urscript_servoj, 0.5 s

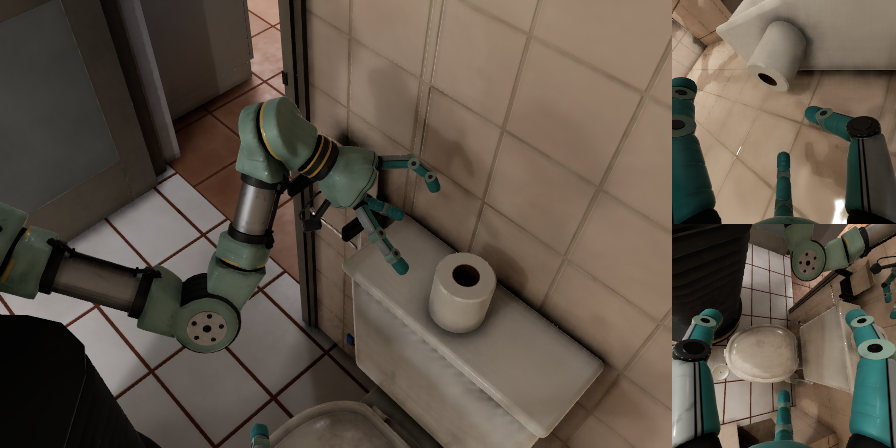R joints 81 42 -58 97 153 -102 70, 463 -93 526, -20 71 -68, 94 34 7, 142, tips 0 -82 147, 71 41 147, -71 41 147. L joints 58 -5 32 105 124 139 61, 658 325 508, 81 -9 -58, -45 55 -70, 108, tips 0 35 146, 87 -50 137, -43 -26 146. Torso joints 207. Camera 562 -265 1207, -1 63 -78, 100 2 0
servoj([1.4059, 0.7250, -1.0152, 1.6974, 2.6741, -1.7767, 1.2157]) # right
rq_move(0) # right
set_thumb([0.000, -0.082, 0.147]) # right
set_index([0.071, 0.041, 0.147]) # right
set_middle([-0.071, 0.041, 0.147]) # right
servoj([1.0192, -0.0941, 0.5512, 1.8365, 2.1711, 2.4218, 1.0709]) # left
rq_move(61) # left
set_thumb([0.000, 0.035, 0.146]) # left
set_index([0.087, -0.050, 0.137]) # left
set_middle([-0.043, -0.026, 0.146]) # left
set_torso([0.207])

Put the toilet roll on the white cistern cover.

halt
